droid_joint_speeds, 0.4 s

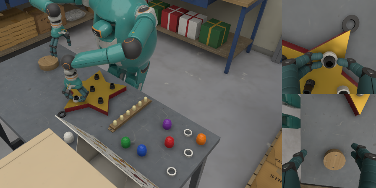R joints 88 61 -64 125 96 -92 71, 354 -135 144, 0 0 -100, 97 22 0, 115, tips 0 -67 145, 12 65 147, -12 66 147. L joints 91 53 -86 88 -87 76 -5, 508 177 37, -1 0 -100, 52 -86 -1, 31, tips 0 26 129, 12 -21 131, -12 -22 131. Torso joints 478. Base. Camera 1034 1074 948, -57 -49 -66, -66 75 1

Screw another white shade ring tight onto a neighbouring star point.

[0.00, 0.00, 0.00, 0.00, 0.00, 0.00, 0.00, 0.08, 0.000, 0.000, 0.000, 0.000, 0.000, 0.000, 0.000, 0.000, 0.000, -0.05, 0.00, 0.07, 0.02, -0.05, 0.04, -2.08, 0.87, 0.000, 0.000, 0.000, 0.000, 0.000, 0.000, 0.000, 0.000, 0.000, 0.000, 0.000, 0.000, 0.000]
